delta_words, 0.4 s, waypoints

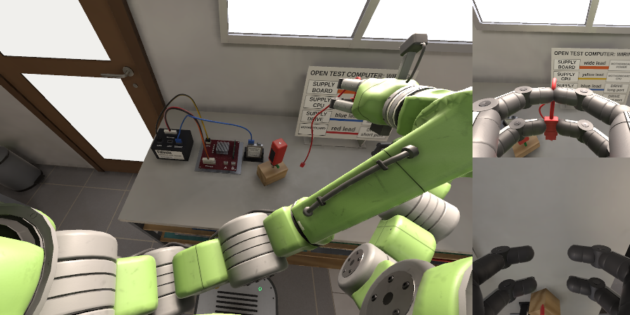R 508 581 368, -25 97 2, -9 0 -100, 32, tips 19 -24 131, 18 24 131, -18 24 130, -18 -24 130. L 249 251 347, 8 47 88, 100 0 -9, 0, tips 19 8 132, 18 -5 132, -18 -13 130, -18 13 130. Base. Camera 1592, 0 81 58, 100 0 0

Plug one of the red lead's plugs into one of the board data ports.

R right 0 open 1t500500501i500500500m500500500r500500500 L right 1t500479482i500530473m500528478r500471479 B500500500
